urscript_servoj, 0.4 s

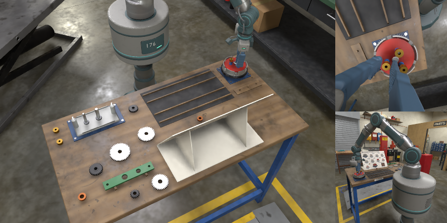R joints -26 46 93 0 41 -26, 569 269 86, 1 1 -100, -79 62 0, 24. Torso joints 274. Base. Camera 1384 -624 1084, -55 32 -77, 52 86 -1
servoj([-0.4611, 0.8002, 1.6194, 0.0076, 0.7101, -0.4496])
rq_move(188)
set_torso([0.274])
set_base([0.000, 0.000, 0.0000])

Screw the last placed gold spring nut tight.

servoj([-0.4499, 0.7920, 1.6398, -0.0026, 0.7018, -1.3602])
